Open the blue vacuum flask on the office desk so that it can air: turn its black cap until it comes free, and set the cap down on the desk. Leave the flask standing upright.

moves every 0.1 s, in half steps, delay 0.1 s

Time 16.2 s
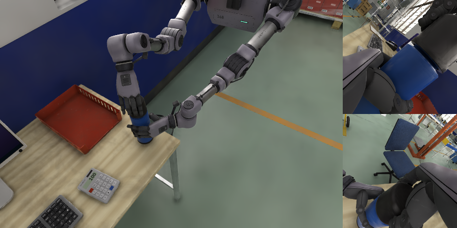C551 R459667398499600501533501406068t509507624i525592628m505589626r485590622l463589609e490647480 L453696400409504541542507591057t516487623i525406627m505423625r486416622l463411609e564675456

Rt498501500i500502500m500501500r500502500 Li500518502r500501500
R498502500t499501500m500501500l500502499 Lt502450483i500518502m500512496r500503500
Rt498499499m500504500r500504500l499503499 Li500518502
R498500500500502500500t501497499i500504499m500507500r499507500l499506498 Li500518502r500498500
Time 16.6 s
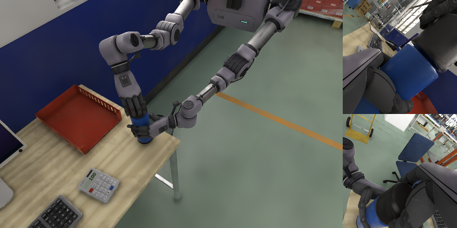C551 R459667398500600500544500410073t508505624i525594628m505591626r485591622l463589609e489644480 L453696400409504542542507591057t516487623i525405627m505423625r486416622l463411609e564675456

R500500500500506500500t505496500i501509498m500508500r499508500l498507497 Li500518502l502508502
R500500500500528500500t507495501i501512497m500504500r500504500l499504498 Li500518502l502508502
R502500500500552500500t505495501i501510497m500501500l500501499 Li500518502r500502500l502508502
R502502500500578500500t503497501i500504499m500498500r500498500 Lt502450483i500518502r500506500l502508502
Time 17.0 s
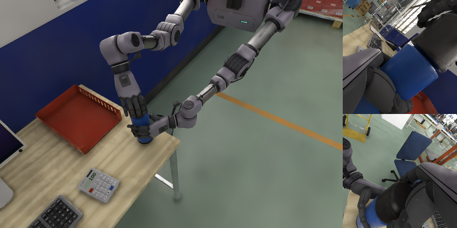C551 R459667398500600500532500405086t513500624i526604625m505598626r485599622l462593607e492651481 L453696400409504542542507591057t516487623i525405627m505423625r486414622l463412609e565675456

R502500500500592500500t501500501m500497500r500497500l500501500 Li500518502r500504500l502508502
R500500498500600500500t501501500r500497500 Li500518502r500497500l502508502
R500500498500600500500m500498500 Lt502450483i500518502l502508502
R500500498502600502500 Li500518502l502508502
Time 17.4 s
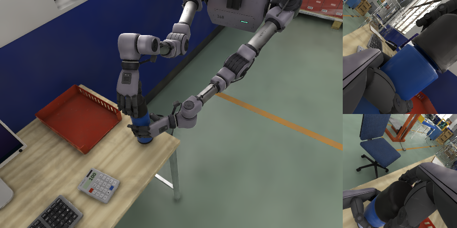C551 R459667398501600500467500406087t515499625i526606624m505596626r485596622l462593608e504660479 L453696400409504542542507591057t516487623i525406627m505423625r486416622l463412609e565675456

R502498500502602502500t500501500i500495501r500499500l500499500 Li500517502r500502500l503508502
R502498498502600502500t500504500i499492501m500496500r500495500l501496501 Li500517502r500506500l503508502
R500498498500596502500t500505500i499490501m500492500r501492500l501494502 Li501517502r500505500l503508502
R500500498500586502500t500505500i499490500m500490500r500495500l501493501 Li501517502r500497500l503508502
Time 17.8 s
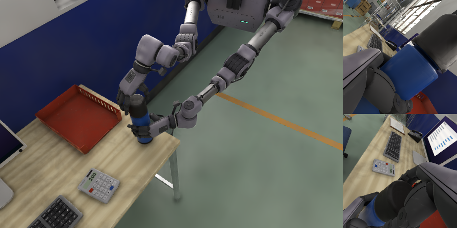C551 R459667398501600500412501452080t515501624i525599625m505593626r485593622l463591608e511653475 L453696400409504542542507591057t516487623i525405627m505423625r486418622l463412609e565675456

R500500500500570502500t500505500i499490500m500495500r500495500l501495501 Li501517502l503508502
R500500500502540500500t500505500i499490500m500501500r500496500 Lt502450483i501517502l503508502
R500500500500508500500t501500500i500495500 Li501517502r500502500l503508502
R500500500500474500500t501509500i500496500m500497499r500497500l500499500 Li501517502r500506500l503508502
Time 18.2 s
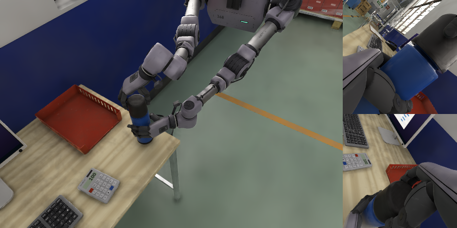C551 R459667398500600500400500491069t514505624i524589625m505589626r486586622l464585609e511643473 L453696400409504542542507591057t515486623i525405627m505423625r486414622l463412609e565675456

R502500500500446500500t502531497i499485500m500490499r500498500l500498500 Li501517502l503508502
R500500500500422500500t503550487i498474497m500485497r500498500 L500500500i501517502r500497500l503508502
R500500500500406500500t504553484i498470496m500484497 Li501517502l503508502
R498500500500400500500t505549486m500482497r500499500 Li501517502l503508502
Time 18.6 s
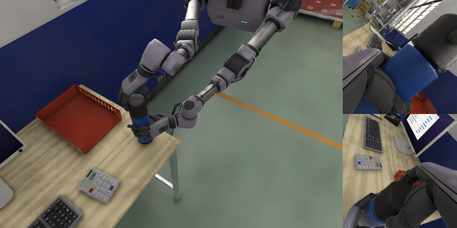C551 R459667398500600500413500451064t513509624i524589625m505589625r486583622l464583609e511656476 L453696400409503542542507591057t516486623i525405627m505423625r486416622l463412609e565675456

R498500500500398500500t506542489i498474497m500483497r500498500l500499500 Li501517502r500501500l503508502
R498500500500396500500t506534493i498478498m500486498 Li501516502r500506500l503508502
R500500500500396500500t505526496i499483499m500489499l500499500 Li501516502l503508502
R500502500500396498500t504517499i499488500m500492500 Li501516502r500498500l503508502
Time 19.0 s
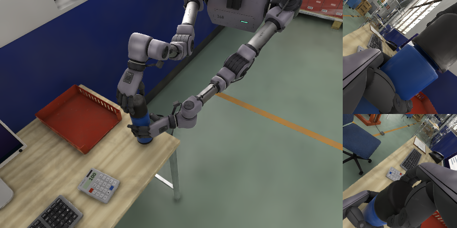C551 R459667398499600501468501405065t514509624i524589625m505589625r486582622l465582609e501658479 L453696400409503542542507591057t515486623i525406627m505423625r486418622l463412609e565675456

R500502500498400498500t503512499i499490500m500493499 Li501516502r500495500l503508502
R502502500498414498500t502508500i499492500m500494500 Li501516502l503509502
R502502500498432498500t501506500i499495500m500496500 Lt502451483i501516502r500501500l503509502
R504500500500460498500t500503500i500499500m500499500 Li501516502r501507499l503509502
